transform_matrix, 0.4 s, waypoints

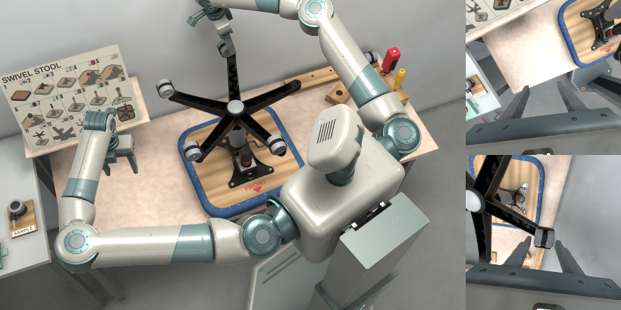R 751 -137 426, -5 -20 -98, 97 -22 0, 64. L 545 413 408, 0 0 -100, -52 -86 0, 74. Base. Camera -286 512 1784, 42 -26 -87, -58 -82 -4
right matrix: 0.218 0.975 -0.046 0.751 0.953 -0.223 -0.203 -0.137 -0.208 0.000 -0.978 0.426; gripper: 0.064
left matrix: 0.856 -0.516 0.002 0.545 -0.516 -0.856 -0.001 0.413 0.003 0.000 -1.000 0.408; gripper: 0.074
base: 0.000 0.000 0.000

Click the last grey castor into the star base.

right matrix: 0.157 0.987 -0.033 0.740 0.965 -0.160 -0.206 -0.166 -0.209 0.000 -0.978 0.471
left matrix: 0.856 -0.516 0.002 0.545 -0.516 -0.856 0.000 0.413 0.002 -0.001 -1.000 0.407
